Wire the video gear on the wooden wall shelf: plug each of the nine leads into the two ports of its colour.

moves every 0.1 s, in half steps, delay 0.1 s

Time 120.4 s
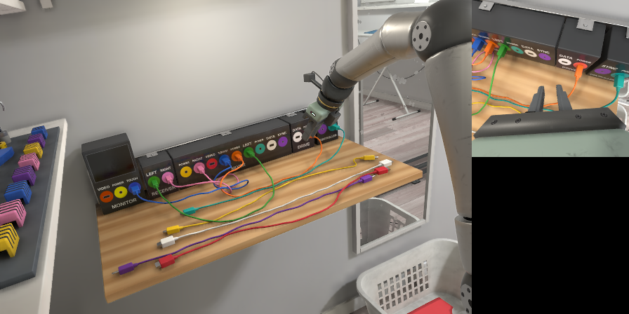C524 R533597496461583539570500571024e574520390

R406500446498474499500
R406500446498472499500
R408500445499472497500
R408500445499474497500
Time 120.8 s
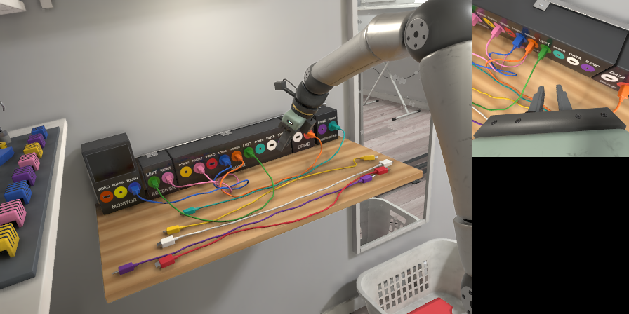C524 R512597484454584529554500584024e570519387

R406500444500474500500
R408500445500472500500
R408500445498472499500
R408500445498474499500
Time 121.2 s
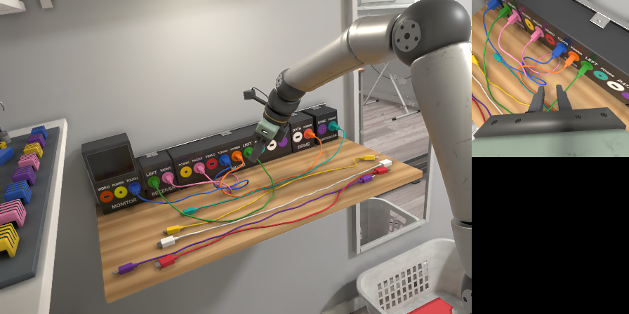C524 R492597472450585519535500594024e565519386

R408500445501474498500
R408500445501474498500
R406500444498472499500
R410500446498472499500
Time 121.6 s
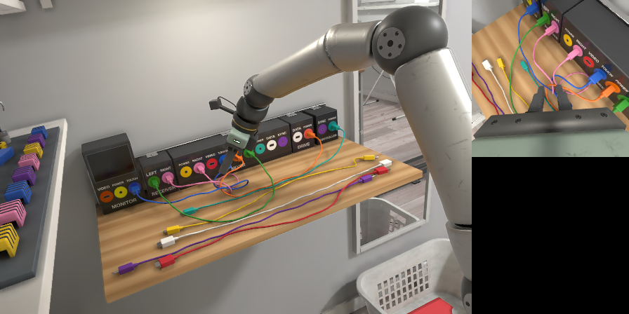C524 R471597459449586508516500599024e558521388

R417506449501474498500
R426514455501474498500
R442528464500474500500
R457538473500474500500
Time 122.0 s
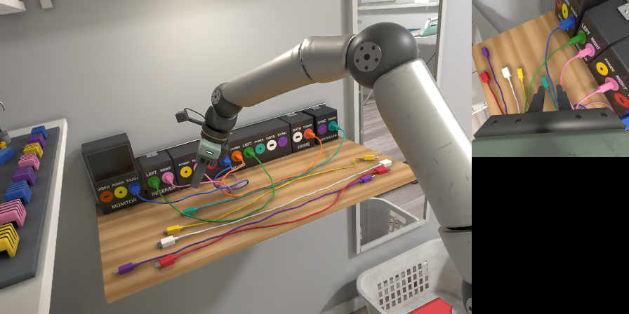C524 R454599449449586498495500600024e550525391

R474536480500478500500
R483530488500484500500
R492516494500492500500
hold
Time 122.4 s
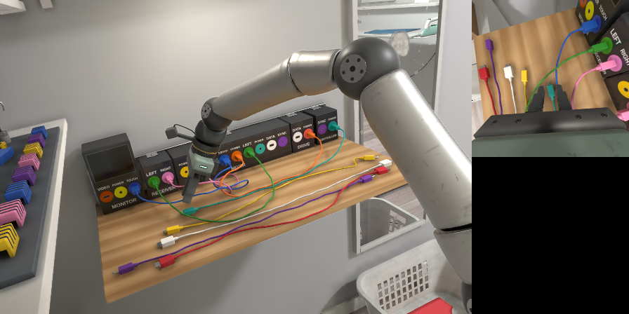C524 R448607445451586490480500598024e545530396

hold
hold
hold
R502500501500494500497
R502504501500488500500
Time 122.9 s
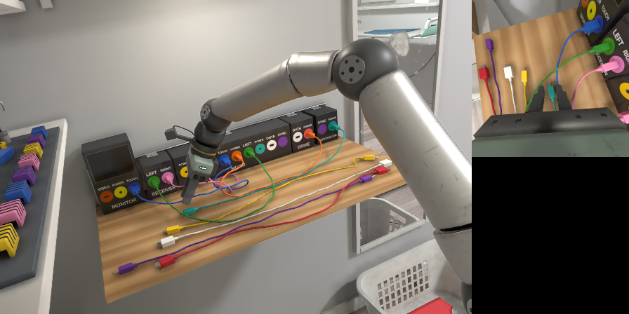C524 R448607445451586490480500598024e545531396

R502510501500488500500
R502516501500488500500
R500524500500492500500
R500530500500496500500
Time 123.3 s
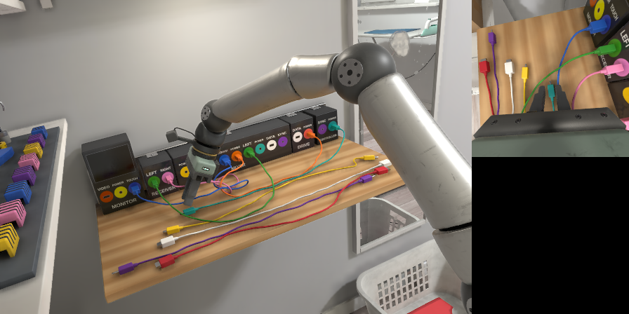C524 R448609445452586486471500596021e545533399

R500528500
R500520500
R500510500
hold
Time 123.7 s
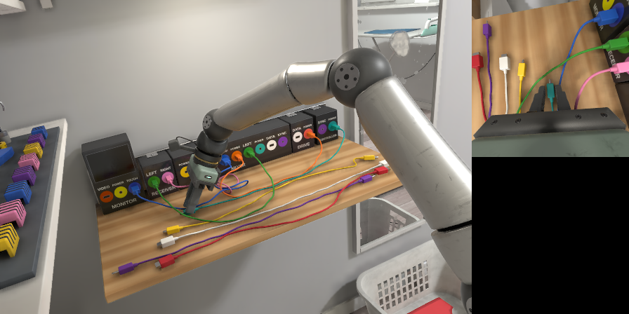C524 R448615445452586485469500595021e544535401

hold
R502500501500500500479
hold
R500500500
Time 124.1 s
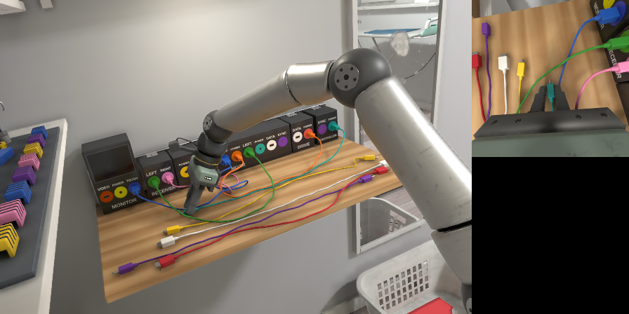C524 R448615445452586485469500595014e544535401

hold
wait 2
R500488500
R504476502500502500500
R510462507500510500500
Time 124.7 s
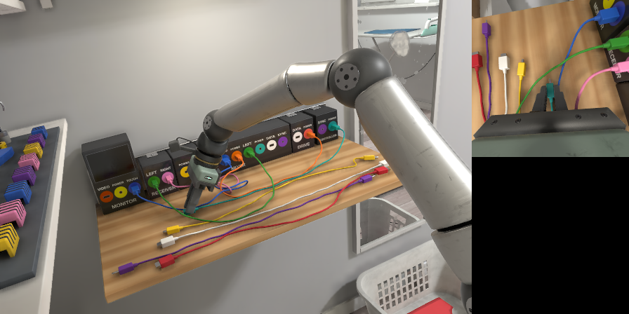C524 R448614445452586485469500595014e544535401

R519452512500518500500
R527448518500526500500
R535450524498532499500
R542462529498536499500
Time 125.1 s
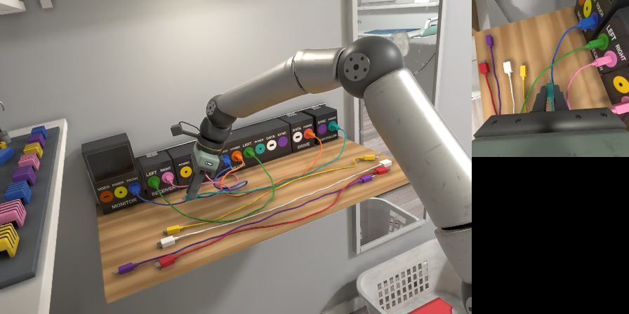C524 R452604447450586491482500598014e548529396

R547472533500538500500
R554484536500536500500
R560494539500536500500
R561500541501538498500
